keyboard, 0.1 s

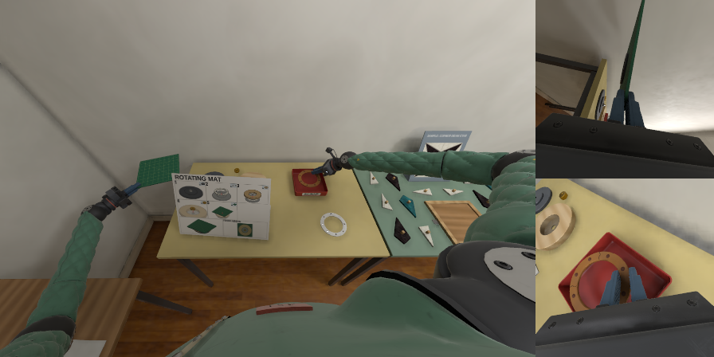R 271 743 713, -60 72 34, 58 10 81, 17. L -677 725 592, 58 0 82, 1 -100 0, 5. Base. Head -14 48. Camera 814, 0 75 66, 100 0 0

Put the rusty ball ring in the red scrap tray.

R> a1 x17 L> x5
